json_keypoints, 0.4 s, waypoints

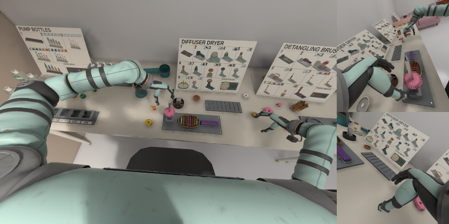R 345 -461 73, 4 30 -95, 97 21 10, 66, tips 13 0 105, 18 79 105, 3 78 105. L 395 41 174, -33 -21 -92, -52 85 -1, 66, tips 12 0 104, 18 -79 105, 4 -78 105. Base. Camera 95 3 629, 46 4 -89, 7 -100 -1
{"right": {"points": [340.5, -496.3, 187.6, 303.2, -470.1, 68.6, 386.7, -451.7, 77.5], "thumb": [12.8, -0.2, 104.7], "index": [17.6, 78.5, 105.3], "middle": [3.4, 78.2, 105.0]}, "left": {"points": [435.0, 66.1, 284.3, 372.7, 77.3, 173.6, 418.0, 3.9, 174.3], "thumb": [12.3, 0.4, 104.3], "index": [18.2, -78.5, 105.1], "middle": [3.6, -78.5, 105.3]}, "base": [0.0, 0.0, 0.000]}

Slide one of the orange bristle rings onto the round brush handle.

{"right": {"points": [325.6, -646.1, 171.3, 300.8, -592.9, 58.2, 383.5, -616.0, 61.9], "thumb": [12.6, -0.1, 104.5], "index": [17.6, 78.6, 105.3], "middle": [3.4, 78.4, 105.0]}, "left": {"points": [434.9, 66.0, 284.4, 372.5, 77.5, 173.6, 418.0, 3.6, 174.3], "thumb": [12.4, 1.1, 104.2], "index": [18.1, -78.7, 105.1], "middle": [3.6, -79.3, 105.3]}, "base": [0.1, 0.2, 0.000]}
